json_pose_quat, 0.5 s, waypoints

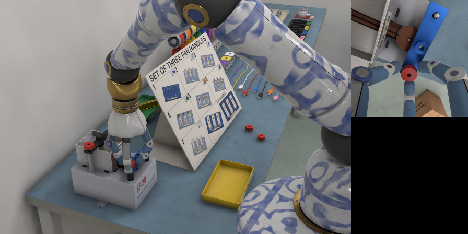R 525 50 128, 0 -1 -100, -100 -10 0, 29, tips 0 -23 147, 20 11 146, -20 11 147. Base. Camera -33 666 714, 50 -72 -49, -82 -57 0
{"arm": {"position": [0.525, 0.050, 0.128], "rotation": [0.004, 0.741, -0.671, 0.004], "gripper": 0.029, "thumb": [0.000, -0.023, 0.147], "index": [0.020, 0.011, 0.146], "middle": [-0.020, 0.011, 0.147]}, "base": [0.000, 0.000, 0.000]}

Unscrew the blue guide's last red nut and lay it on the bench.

{"arm": {"position": [0.526, 0.050, 0.128], "rotation": [0.006, 0.740, -0.672, 0.004], "gripper": 0.008, "thumb": [0.000, -0.018, 0.147], "index": [0.016, 0.009, 0.146], "middle": [-0.015, 0.008, 0.147]}}
